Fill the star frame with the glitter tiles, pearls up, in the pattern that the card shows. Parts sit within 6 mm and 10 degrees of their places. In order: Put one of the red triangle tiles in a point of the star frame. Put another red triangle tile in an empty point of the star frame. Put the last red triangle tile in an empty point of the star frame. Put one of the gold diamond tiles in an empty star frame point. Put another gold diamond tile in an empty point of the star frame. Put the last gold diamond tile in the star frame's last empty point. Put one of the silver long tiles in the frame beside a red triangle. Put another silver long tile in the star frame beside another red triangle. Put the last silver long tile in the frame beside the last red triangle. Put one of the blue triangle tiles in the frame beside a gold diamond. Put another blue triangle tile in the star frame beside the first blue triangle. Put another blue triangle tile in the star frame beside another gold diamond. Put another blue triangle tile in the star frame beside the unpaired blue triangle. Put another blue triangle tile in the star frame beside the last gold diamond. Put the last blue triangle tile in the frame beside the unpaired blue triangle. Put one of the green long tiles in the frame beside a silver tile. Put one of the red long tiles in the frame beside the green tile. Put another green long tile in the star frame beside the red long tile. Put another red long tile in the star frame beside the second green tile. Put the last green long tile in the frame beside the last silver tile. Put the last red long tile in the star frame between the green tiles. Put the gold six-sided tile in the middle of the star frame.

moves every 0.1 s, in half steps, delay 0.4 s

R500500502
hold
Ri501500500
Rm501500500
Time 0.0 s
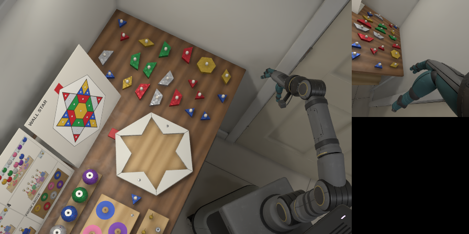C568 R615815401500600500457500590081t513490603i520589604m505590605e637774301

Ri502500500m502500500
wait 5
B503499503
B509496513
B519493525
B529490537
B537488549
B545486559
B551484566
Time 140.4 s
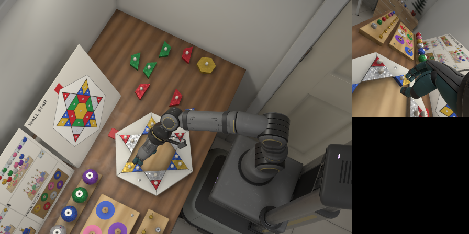C568 R508847345496600498424496436024t513521605i520558606m505558605e599776349

R595510613501524494500
R593516610500524496500
R589522608500522496500
R581526597500520496500
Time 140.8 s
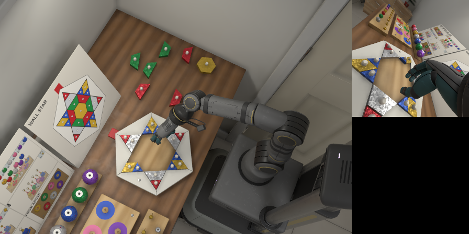C568 R525847364496600499415496447024t513521605i520558606m505558605e612774349

R568528583500518496500
R547526558500512498500
R530520538500508498500
R514512518
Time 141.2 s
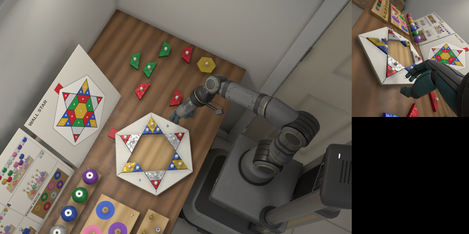C568 R542850384498600499408498460024t513521605i520558606m505558605e619774349

hold
R500502502
hold
hold
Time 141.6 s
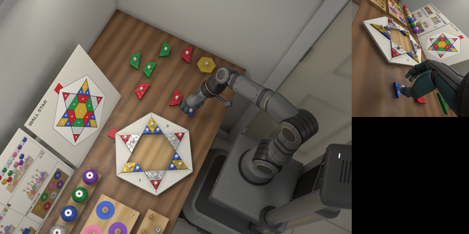C568 R550854394499600499406499467024t513521605i520558606m505558605e618774350

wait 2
R500510502t500506500i500494500m500495500
R500518502502498498500
R500522502i500494500m500494500
R498518500t500505500i500494500m500494500
R498512502t500504500i500494500m500494500
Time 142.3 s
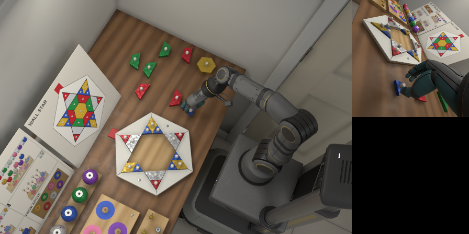C568 R550854395500600500405499468024t513521605i520558606m505558605e617774351

Rt500505500i500493500m500494500
Rt500503500i500493500m500494500
Rt500504499i500497499m500498499
R500500500t501508497i499497497m500498497
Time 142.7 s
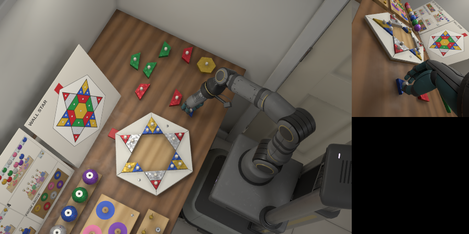C568 R550858395500600500406500467012t513527605i520551606m505551606e616774351

Rt501513495i498497497m500496496
Rt501510497m500497498
Rt501507498
Rt501506498
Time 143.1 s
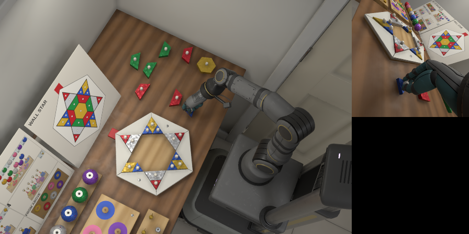C568 R550858395500600501406500467005t513528605i521545606m505547606e615774352

hold
Ri500496499
hold
hold
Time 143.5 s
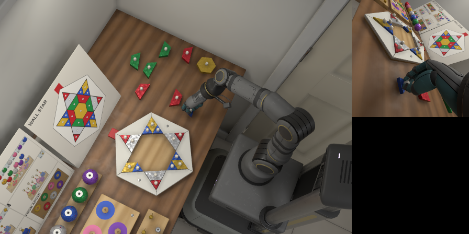C568 R550859395500600501406500467005t513530604i520547605m505548605e615774352

hold
R500500500
hold
Rt501507498
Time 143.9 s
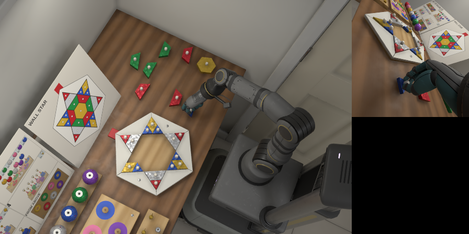C568 R550859395500600501406500467005t513530604i520546605m505548605e615774352

hold
Ri498496498m500496498
Rt501508497
R498496500
R500486500
R500474502i499495498
R500460502m499495498
R496454500500502500500
